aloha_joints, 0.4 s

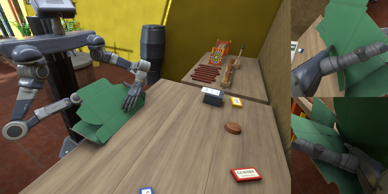R joints 70 36 -129 124 -13 -56 50, 373 -11 733, 31 17 -94, 81 46 35, 96, tips 122 1 31, 28 144 97, 6 155 101, -16 145 98, -38 123 86. L joints 39 65 -66 89 85 -93 -47, 464 125 822, 1 15 -99, 2 99 15, 96, tips 122 -1 31, 27 -147 92, 4 -153 102, -18 -145 98, -38 -123 85. Torso joints 438. Base. Camera 924 -470 1334, -45 71 -53, 84 54 1
[0.683, 1.139, -1.147, 1.551, 1.478, -1.618, -0.828, 1.00, 0.122, -0.001, 0.031, 0.027, -0.147, 0.092, 0.004, -0.153, 0.102, -0.018, -0.145, 0.098, -0.038, -0.123, 0.085, 1.214, 0.632, -2.243, 2.168, -0.231, -0.976, 0.874, 1.00, 0.122, 0.001, 0.031, 0.028, 0.144, 0.097, 0.006, 0.155, 0.101, -0.016, 0.145, 0.098, -0.038, 0.123, 0.086, 0.438, 0.000, 0.000, 0.000]

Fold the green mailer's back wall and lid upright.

[0.673, 1.148, -1.166, 1.550, 1.467, -1.635, -0.848, 1.00, 0.122, 0.000, 0.031, 0.038, -0.134, 0.105, 0.004, -0.154, 0.101, -0.018, -0.145, 0.097, -0.038, -0.123, 0.085, 1.174, 0.621, -2.199, 2.149, -0.152, -1.022, 0.831, 1.00, 0.122, 0.001, 0.031, 0.026, 0.140, 0.101, 0.003, 0.152, 0.102, -0.019, 0.135, 0.107, -0.040, 0.126, 0.081, 0.437, 0.000, 0.000, 0.000]
